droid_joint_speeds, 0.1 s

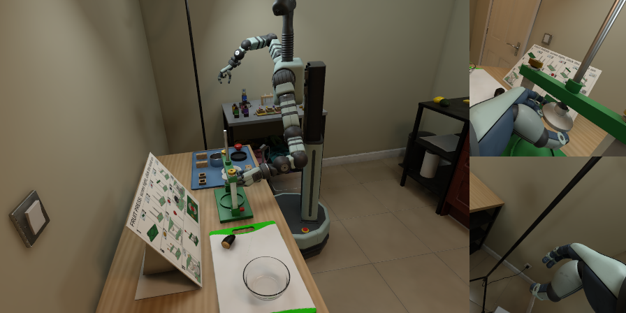R joints 158 57 41 126 52 -2 -32, 466 -234 1153, 6 10 -99, 98 16 7, 40, tips 12 13 104, 20 66 105, 6 66 105, -8 34 55. L joints -12 41 -86 54 72 4 -93, 272 721 976, 92 -27 -28, -29 -96 -2, 39, tips 12 -4 104, 12 -75 105, 5 -36 62, -9 -34 55. Torso joints 796. Base. Camera 78 1620 1529, 17 -88 -45, -99 -16 -7

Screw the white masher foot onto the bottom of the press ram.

[0.00, 0.00, 0.00, 0.00, 0.00, 0.00, 0.00, 0.51, 0.000, 0.000, 0.000, 0.000, 0.000, 0.000, 0.000, 0.000, 0.000, 0.000, 0.000, 0.000, 0.12, -0.25, 0.03, 0.53, -0.11, 0.32, 0.20, 0.59, 0.000, 0.000, 0.000, 0.000, 0.021, 0.000, 0.000, 0.000, 0.000, 0.000, 0.000, 0.000, 0.000, 0.000, 0.000, 0.00]
